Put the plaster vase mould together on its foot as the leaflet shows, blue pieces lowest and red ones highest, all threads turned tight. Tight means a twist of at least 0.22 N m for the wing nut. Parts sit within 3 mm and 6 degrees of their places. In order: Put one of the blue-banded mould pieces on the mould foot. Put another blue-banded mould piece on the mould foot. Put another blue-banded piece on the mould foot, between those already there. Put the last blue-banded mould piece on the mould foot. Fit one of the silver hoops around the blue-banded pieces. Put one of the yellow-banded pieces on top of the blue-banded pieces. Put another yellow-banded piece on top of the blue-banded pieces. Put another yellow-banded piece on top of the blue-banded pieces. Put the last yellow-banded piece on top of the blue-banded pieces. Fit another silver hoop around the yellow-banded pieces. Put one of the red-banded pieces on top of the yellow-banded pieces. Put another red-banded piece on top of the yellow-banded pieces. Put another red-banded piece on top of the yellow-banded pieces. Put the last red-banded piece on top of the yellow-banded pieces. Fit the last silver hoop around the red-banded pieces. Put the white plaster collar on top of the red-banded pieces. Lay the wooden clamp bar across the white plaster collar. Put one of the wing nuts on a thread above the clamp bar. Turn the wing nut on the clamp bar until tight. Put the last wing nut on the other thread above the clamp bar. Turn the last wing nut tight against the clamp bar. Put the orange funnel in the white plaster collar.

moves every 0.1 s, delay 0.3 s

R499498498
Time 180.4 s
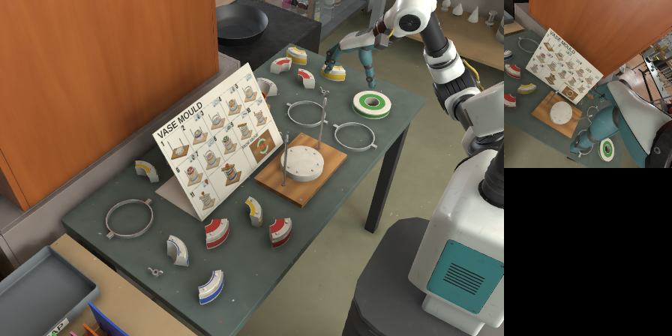C546 R564681499500600500417500556096t515488623i521606624m504606625r487607622l472604602e632692498

hold
R499498497
R498498496499499501500
R496497494497499503500
R494497492496498504500
R492496490495498505500
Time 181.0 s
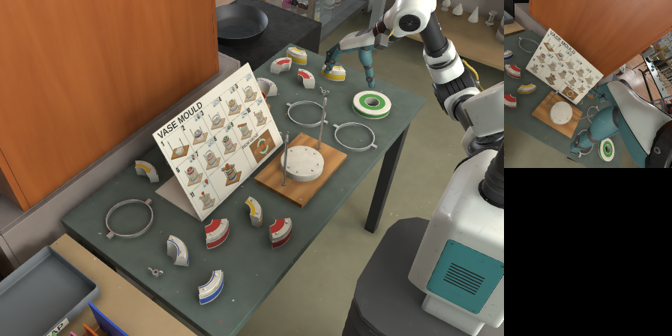C546 R563681498499600499417500555096t515488623i521606624m504606625r487607622l472604602e632692498

R491496488493497506500
R489495486491497507500
R489494484490497507500
R488492482488496508500
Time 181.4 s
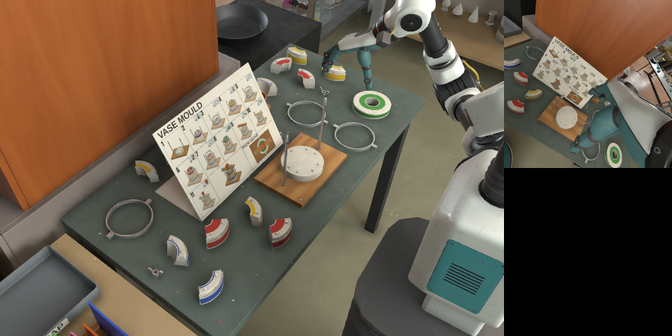C546 R560680495493599492415498553096t515488623i521606624m504606625r487607622l472604602e633693497

R488490480486496509500
R488487478484496510500
R488484477483496511500
R489481476480496511500
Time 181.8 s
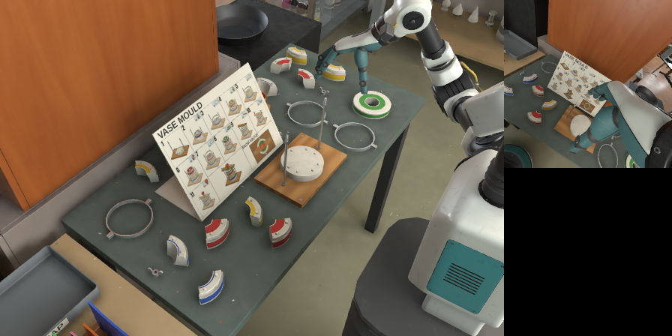C546 R556678488483595476413497549096t515488623i521606624m504606625r487607622l472604602e632694497

R490478475477497511500
R491474476475497511500
R493470477473497512500
R495467479470496511500
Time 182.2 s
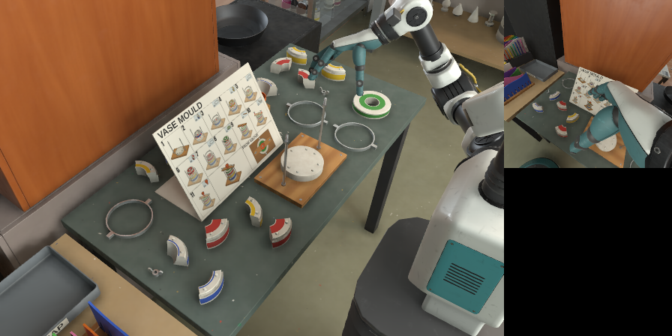C546 R551671478472582450411497545096t515488623i521606624m504606625r487607622l472604602e632696497

R497467481466496508500
R500475481461496502500
R503491479457494493500
R506504478456492485500
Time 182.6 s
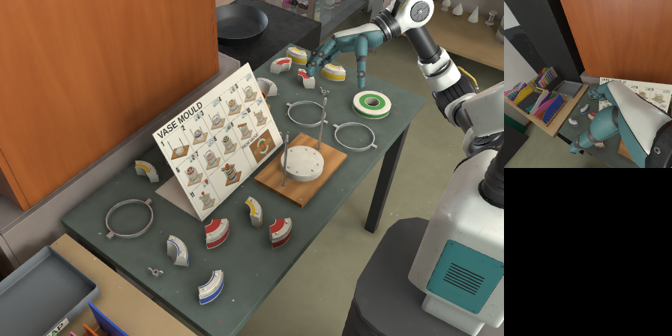C546 R549657469465551421409502541096t515488623i521606624m504606625r487607622l472604602e633698496

R507510480456491481500
R508511483456491478500
R508511488456490476500
R509510492454489474500
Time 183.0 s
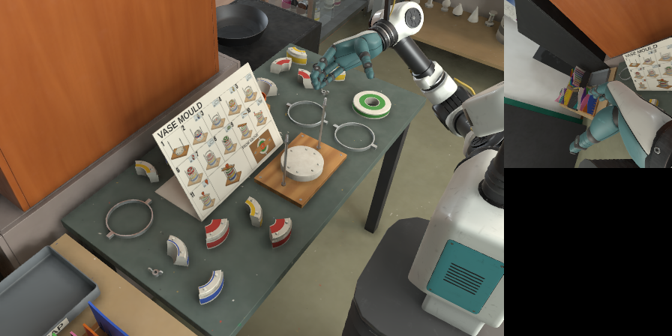C546 R551655461476507403409532525096t515488623i521606624m504606625r487607622l472604602e635704493

R509510498453488472500
R508510503453487471500
R504505512450488472500
R497492528447492475500
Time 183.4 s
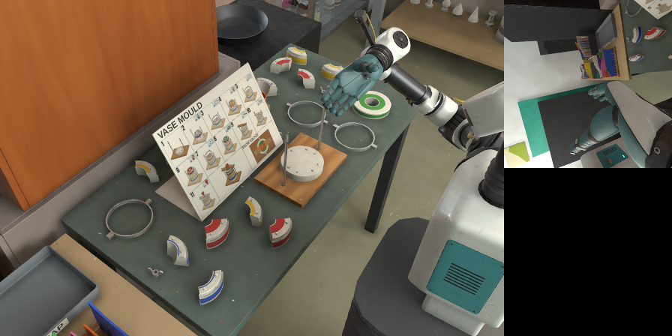C546 R555658458481448417429566475096t515488623i521606624m504606625r487607622l472604602e642716485

R489480545446498478500
R483478558447501481500
R480486564447501481500
R479497566446499481500
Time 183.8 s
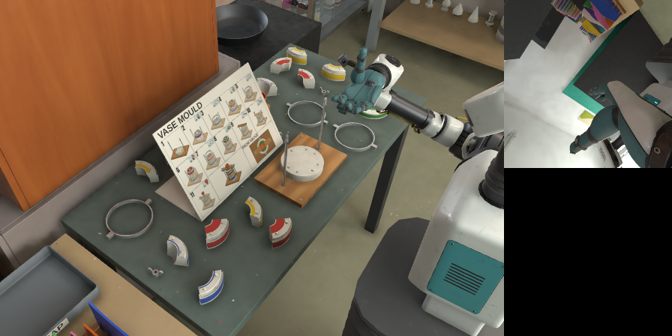C546 R554654471463413467457548424096t515488623i521606624m504606625r487607622l472604602e648722479

R478509565445497480500
R478522562444495480500
R479534555444494481500
R479544547444493481500
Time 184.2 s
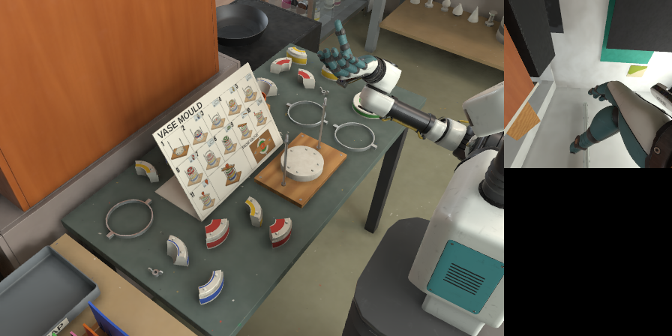C546 R546653500439426529464493407096t515488623i521606624m504606625r487607622l472604602e650722478

R479548538447494481500
R481544532453495482500
R483537525460497484500
R486531520465498484500
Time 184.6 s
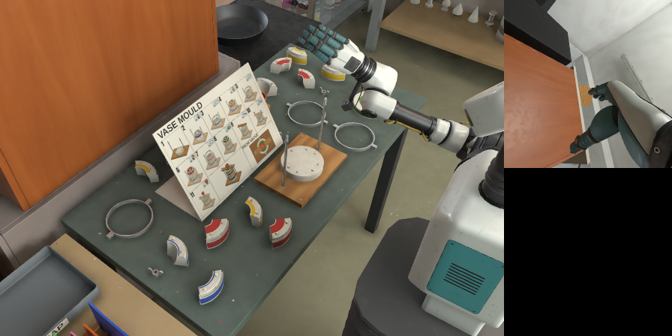C546 R538670519423474558464442427096t515488623i521606624m504606625r487607622l472604602e651722477

R488529515467499483500
R491527508468498483500
R494527501471498483500
R497525498475499484500
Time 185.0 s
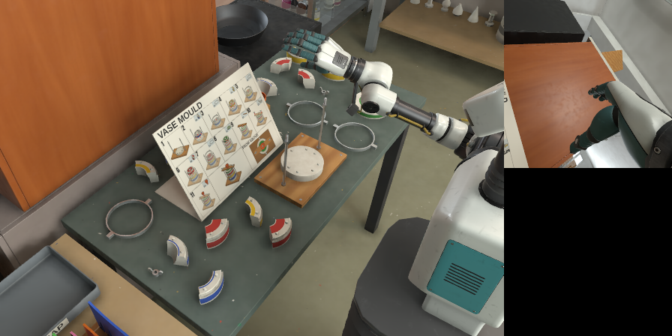C546 R532689529421531552448421468096t515488623i521606624m504606625r487607622l472604602e649721479

R499523497481500484500
R501521497485502483500
R502518497489503484500
R504517497490503484500
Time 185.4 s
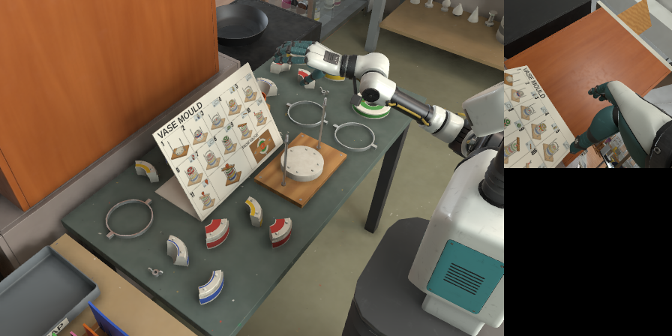C546 R530702529431564534431428495096t515488623i521606624m504606625r487607622l472604602e646720482

R506516497491503485500
R507514496491504486500
R508513495491504486500
R508511495492504487500
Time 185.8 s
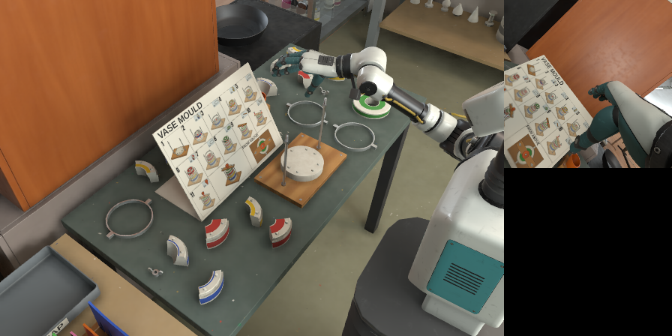C546 R533710528448581525417444508096t515488623i521606624m504606625r487607622l472604602e640721482

R509510495492504487500
R509508494493504488500
R510507494493504488500
R510505494494504489500
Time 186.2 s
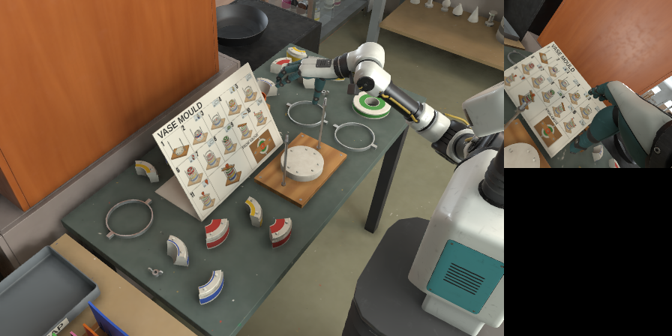C546 R537716526465592518409462518096t515488623i521606624m504606625r487607622l472604602e635722482

R510505494494504490500
R509504494495504491500
R509503494495503491500
R508501495495503492500
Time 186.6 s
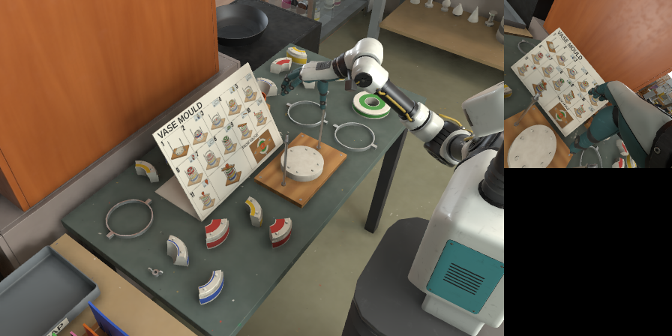C546 R541720524480597510406478526096t515488623i521606624m504606625r487607622l472604602e631723482

R507501495496503493500
R507501495497502494500
R506500495497502495500
R505499496498502495500
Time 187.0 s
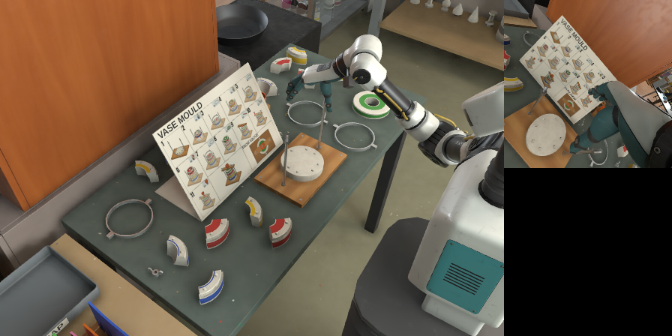C546 R545721522491600504406490532096t515488623i521606624m504606625r487607622l472604602e627724482

R504499497498502496500
R503499497499501497500
R503499497499500498500
hold
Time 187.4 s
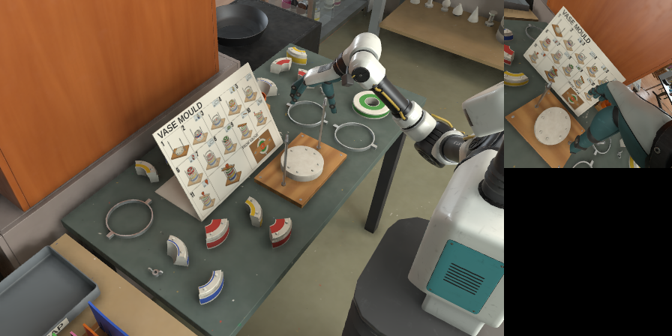C546 R547722521498600502406497534096t515488623i521606624m504606625r487607622l472604602e626724482

hold
hold
hold
hold
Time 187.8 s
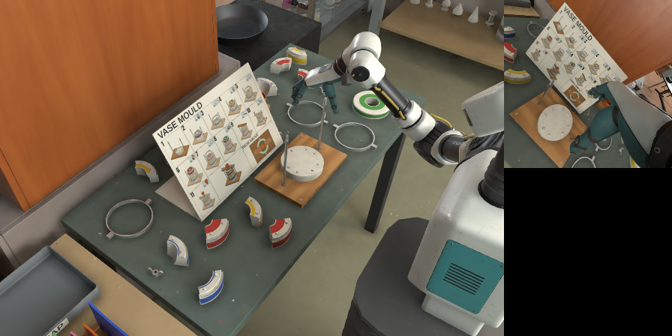C546 R548722521500600500406500534096t515488623i521606624m504606625r487607622l472604602e625723482

R499497498
R499496497
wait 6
R500496499
R500489499e502490500
R500480498e502481500
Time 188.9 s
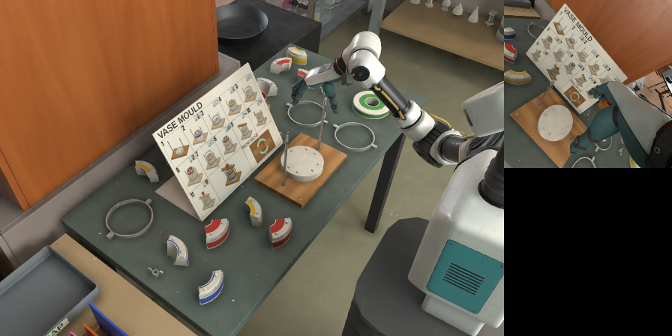C546 R548722520500600500406500534096t515488623i521606624m504606625r487607622l472604602e625724482

R500472498e501474499
R500472498e500474500
R500474498e500476500
R500478499e502478499
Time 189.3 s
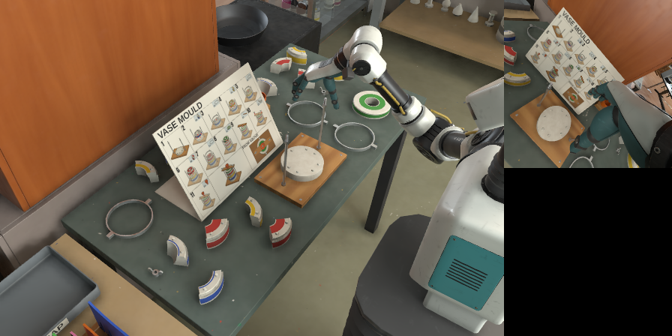C546 R548715520500600500406500534096t515488623i521606624m504606625r487607622l472604602e624718482

R500485499e505480497
hold
hold
hold
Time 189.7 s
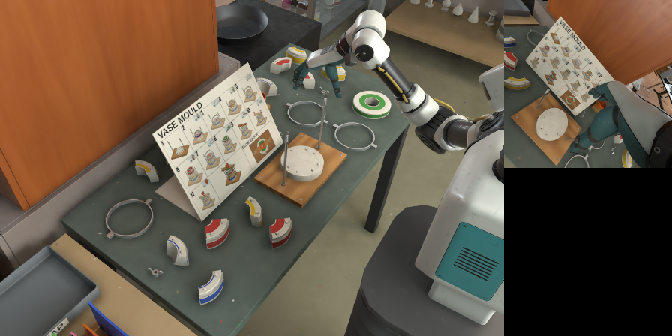C546 R548706521500600500406500534096t515488623i521606624m504606625r487607622l472604602e623709482

hold
hold
hold
B500499505
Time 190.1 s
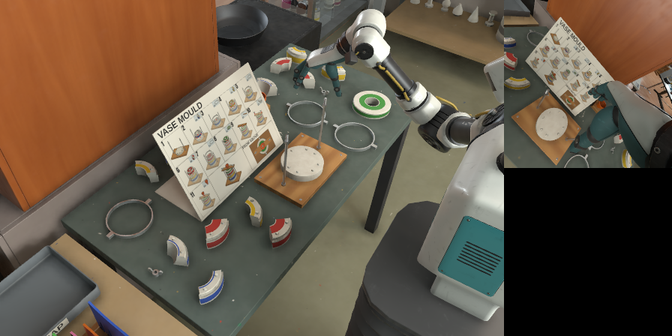C546 R548707520500600500406500534096t515488623i521606624m504606625r487607622l472604602e624708481

B500498517
B501496533
B501494548
B501492560
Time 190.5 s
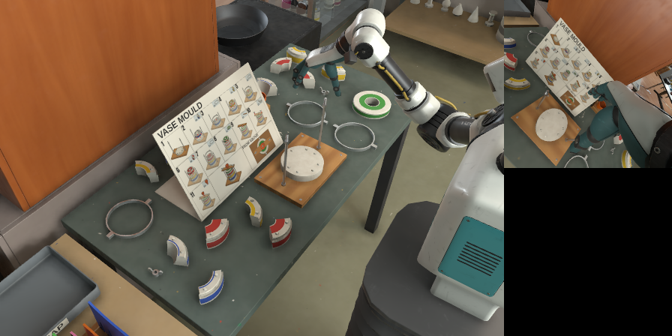C546 R546706520500600500405500533096t515488623i521606624m504606625r487607622l472604602e622708482

B501491569
B502491574
B502491574
B502491571
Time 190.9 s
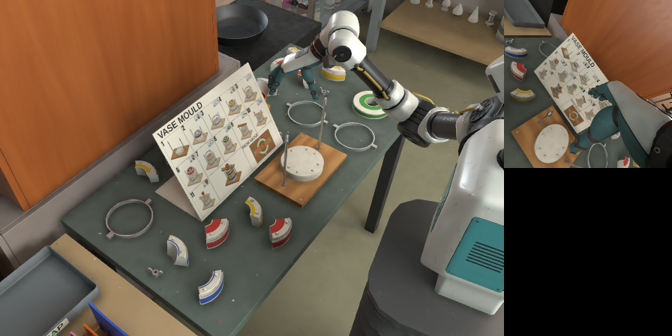C546 R525706512500600500401500517096t515488623i521606624m504606625r487607622l472604602e606708487

B501492563
B501493553
B501495540
B501497525
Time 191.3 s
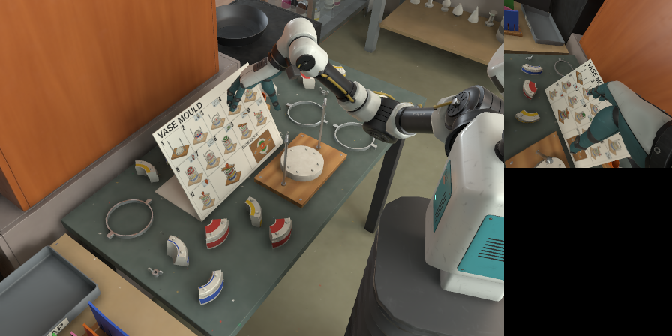C546 R500706497500600500400500496096t515488623i521606624m504606625r487607622l472604602e585708489

R501498499500501500500
hold
R501497498
hold
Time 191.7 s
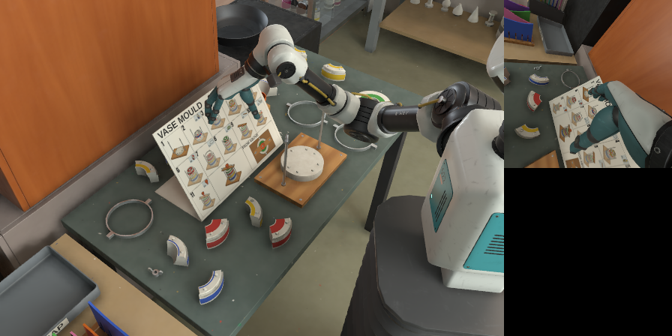C546 R492706489500600500401500489096t515488623i521606624m504606625r487607622l472604602e577708488

hold
hold
R496506493500498500500
R490515486500496500500
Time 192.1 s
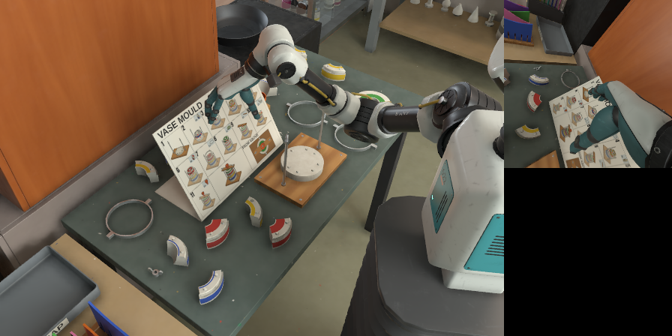C546 R492706489500600500401500489096t515488623i521606624m504606625r487607622l472604602e577708488

R482529474500493500500
R475539466500491500500
R470548459500489500500
R468550459501489500500
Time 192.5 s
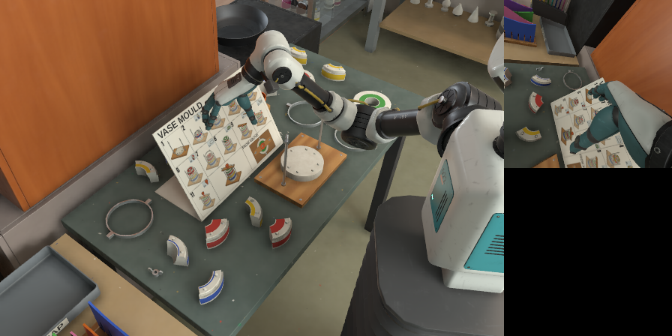C546 R488712485500600500401500484096t515488623i521606624m504606625r487607622l472604602e573713481

R468550458501488500500
R469550459501488501500
R469550459500488501500
R469551458500488501500
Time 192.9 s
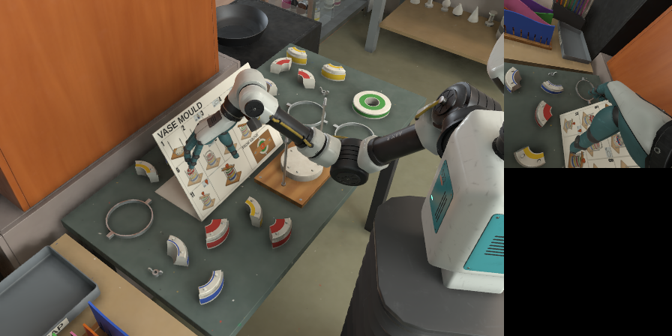C546 R475733469501600500405501469096t515488623i521606624m504606625r487607622l472604602e564722458

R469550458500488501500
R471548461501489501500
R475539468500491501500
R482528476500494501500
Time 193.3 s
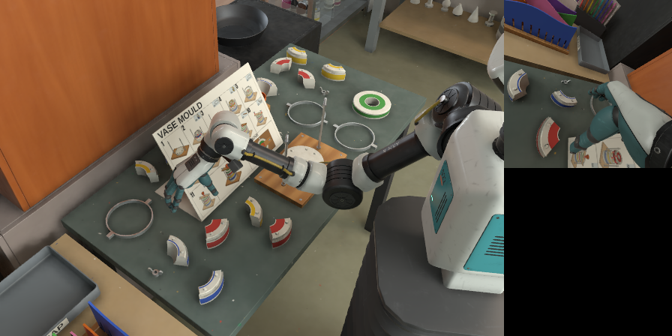C546 R463754452501600500412500453096t515488623i521606624m504606625r487607622l472604602e556721442

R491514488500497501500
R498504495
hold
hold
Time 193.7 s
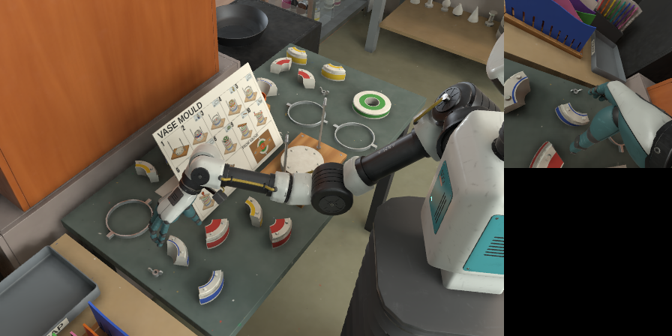C546 R455766442501600500416500445096t515488623i521606624m504606625r487607622l472604602e550716437

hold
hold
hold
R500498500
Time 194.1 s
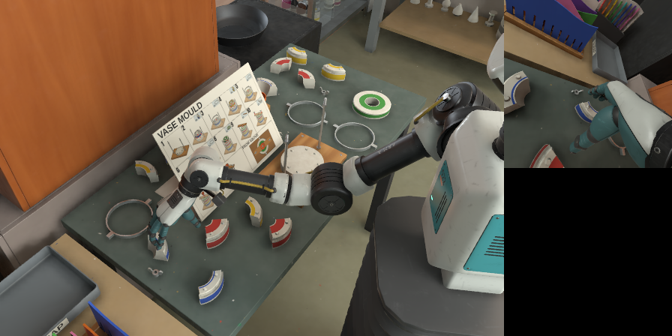C546 R455767442500600500417500445096t515488623i521606624m504606625r487607622l472604602e550716437

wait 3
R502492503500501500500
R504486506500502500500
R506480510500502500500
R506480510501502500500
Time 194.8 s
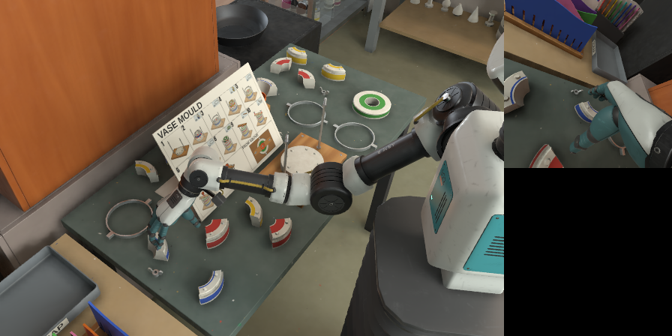C546 R454767442500600500417500445096t515488623i521606624m504606625r487607622l472604602e549715437

R504485507
R502493502500501500500
hold
hold
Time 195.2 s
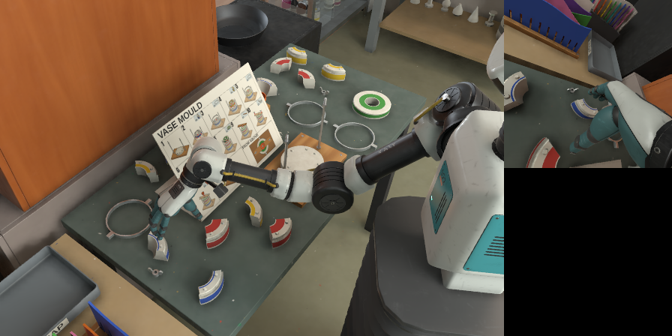C546 R456760447500600500415500448096t515488623i521606624m504606625r487607622l472604602e551717439

hold
B503501500
B511504500
B522508501
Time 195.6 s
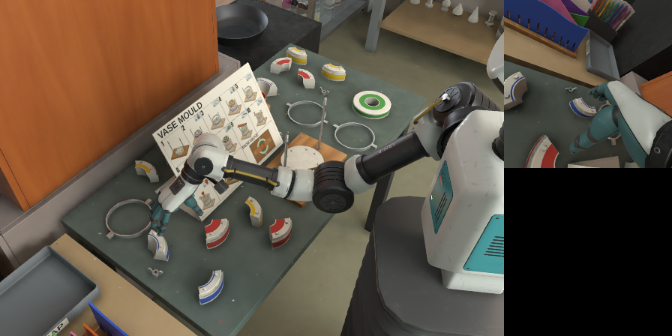C546 R456759447500600500415500448096t515488623i521606624m504606625r487607622l472604602e551717439

B530511502
B533512502
B530511501
B521508500
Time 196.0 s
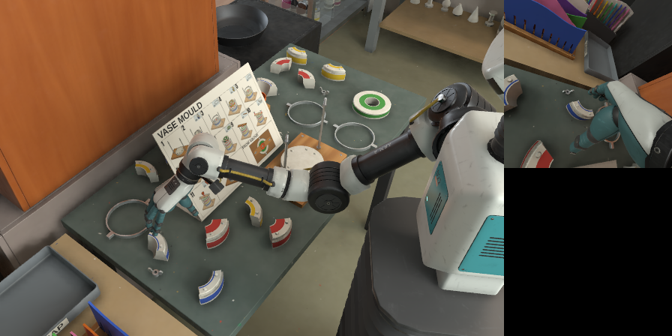C546 R449759445499600500415499448096t515488623i521606624m504606625r487607622l472604602e543717437

hold
hold
hold
hold
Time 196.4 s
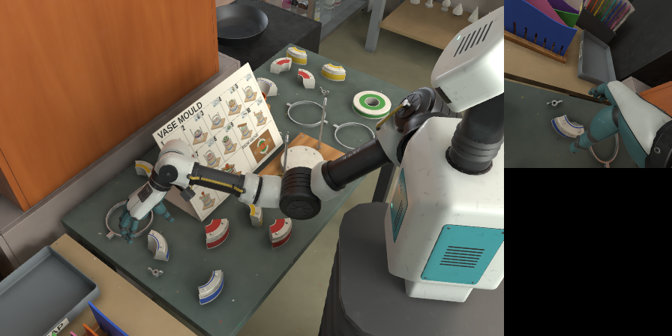C546 R437760442501600500415501448096t515488623i521606624m504606625r487607622l472604602e534717435

hold
hold
hold
hold
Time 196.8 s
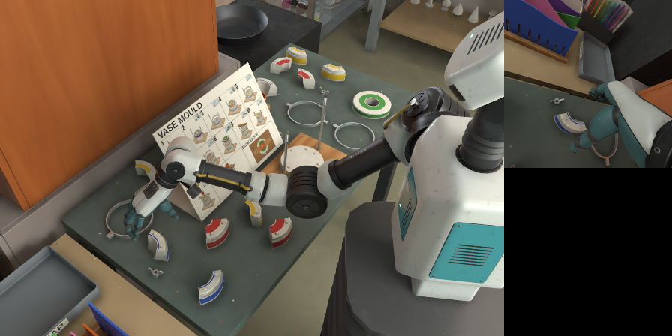C546 R440759443500600500415500448096t515488623i521606624m504606625r487607622l472604602e534717435

R503497499
hold
hold
R501504502500501500500
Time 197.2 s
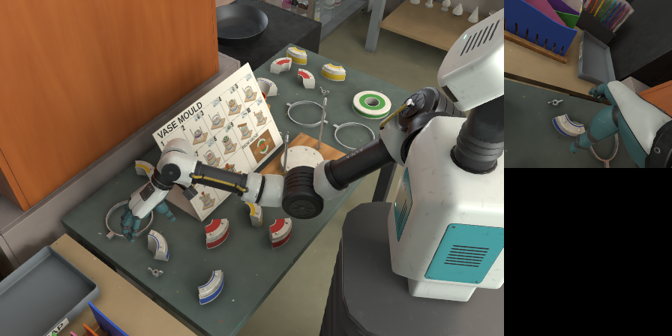C546 R439759442500600500415500448096t515488623i521606624m504606625r487607622l472604602e534717435

R502511506
R504517510500502500500
R505517510500502500500
R504511506
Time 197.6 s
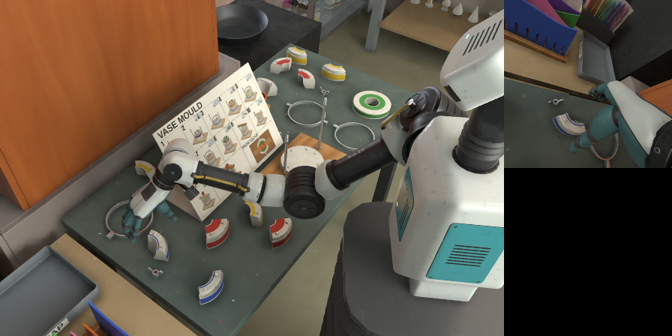C546 R439761444500600500414500448096t515488623i521606624m504606625r487607622l472604602e535717436

R502504502
hold
hold
hold
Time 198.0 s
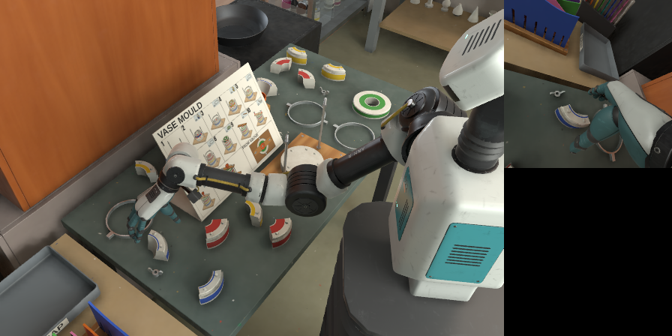C546 R440767447500600500413500450096t515488623i521606624m504606625r487607622l472604602e536718437

hold
Ri501500500r500492501l500499501
Ri502500500m501500500r500462496l502480507
Rm502500500r502437471l505448499
Ri502500500m502500500r502446450l507437471
Rr502472451l505458452
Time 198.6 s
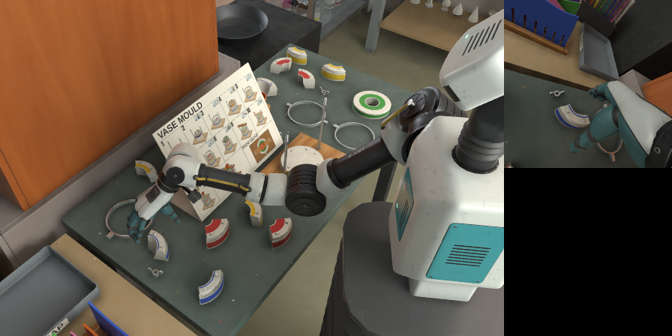C546 R440767447500600500414500450096t515488623i522605624m504606625r487594623l472600605e536718438

Rr501495472
Rl500500484
Rr500501497l501500498
R501505498t500511501i500485501m500488500l501500497
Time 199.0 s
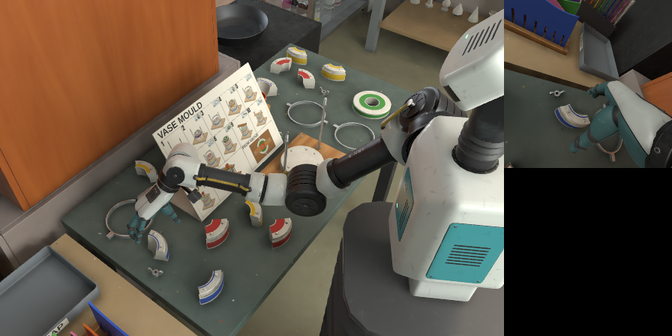C546 R440767447500600500413500450096t515488623i524605624m506606625r490540569l478538565e536718438

R501517498501501500500t500512501r500500499
R501527498t500513501i500487500m500488500
R501529499t500512500i500490500m500488500
R500524499t500513500i500488500m500488500
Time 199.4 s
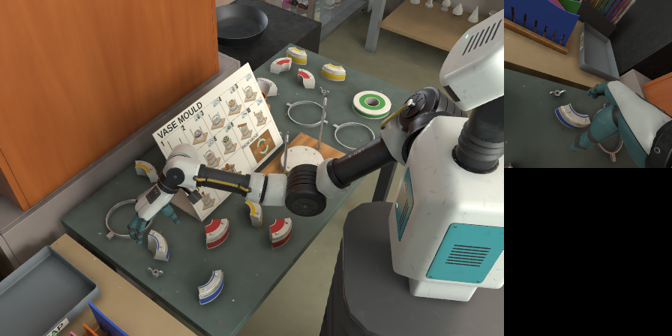C546 R440768447500600500413500450090t515493624i524597626m506600625r490541567l479539561e536718437

R501519499t500512500i500495500m500488500
R501511499t500504500i500495500m500495500
R501504499t500503500m500495500
Rt500499500i500499500m500499500
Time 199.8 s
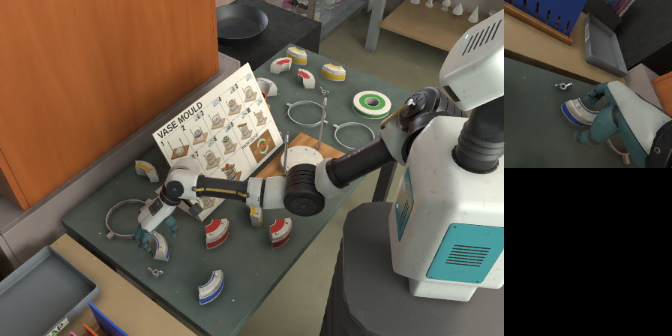C546 R440781447501600500413501451056t515511624i524581626m506583625r490540566l479539560e534717437

Rt500507499i500497499m500496499r500500499l500500499
Rt500509500i500489500m500490500r501500500l500501500
Rt500512500i500488500m500488500r501500500l500500501
Rt500510500i500489500m500489500r500500501l500500501
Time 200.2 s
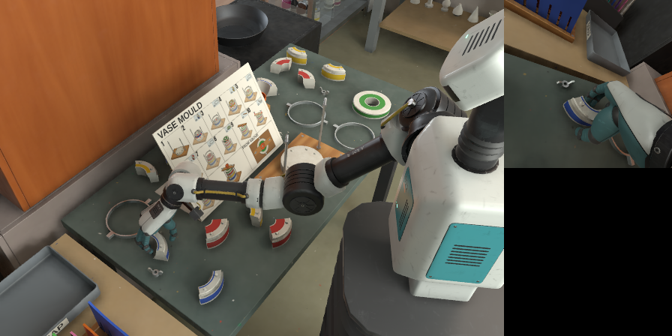C546 R440782447500600501413500451051t515513624i524579625m506579625r490540566l479539559e534717437

Rt500510500i500498500m500502500r499500500
Rt500503499i500498499m500498499l500500499
Rt501510498i499495499m500494498r500500497l500500497
Rt502515495i498489497m500488496l501500497
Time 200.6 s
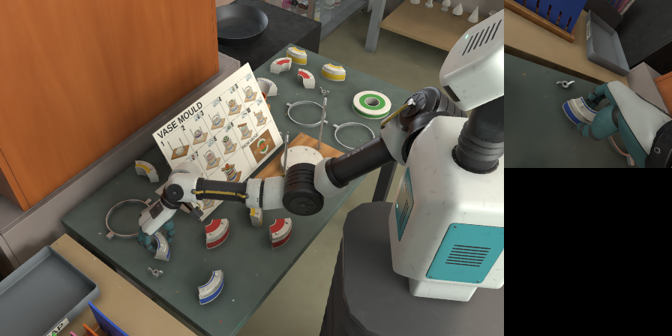C546 R440782447500600501413500451032t515522625i524568626m506570626r491540566l479539560e534717437

Rt502518495r500500497
Rt501520495i499489498m499489497r500500497l501501497
Rm499490497r500500497
Rr500500497
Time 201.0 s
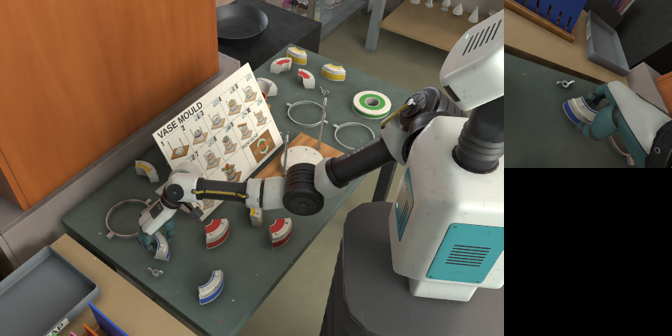C546 R440782447500600500413500451030t516523624i523568625m507569625r490540564l479539557e534717437

R501499500500500500500r500500497l500500498
hold
Rr500501497l500500498
R501497499
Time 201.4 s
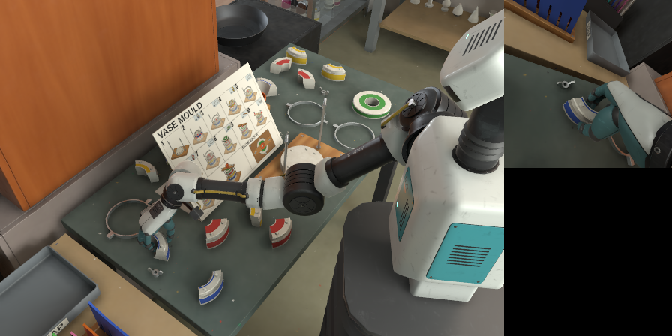C546 R440782446500600500413500451030t515524624i523568626m506569625r490540560l479540554e534717437

R501489499
R501479500i499489497r499501499l500501499
R505468502500501500500
R511462506499503499500
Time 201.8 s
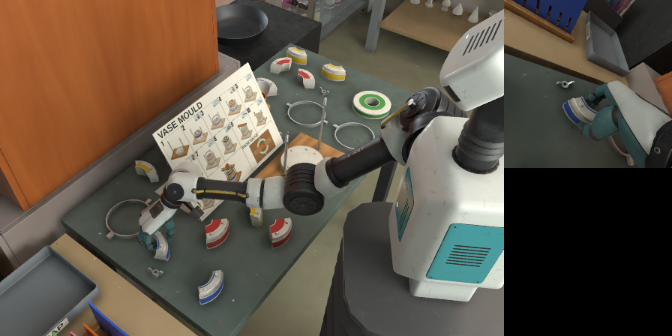C546 R441781447500600500413500451029t515524624i523568626m506568625r490541557l479540552e535717437

R520460513499506497500r500501499l500501499
R528459520499508495500
R538462526500508493500
R545465530502507492500
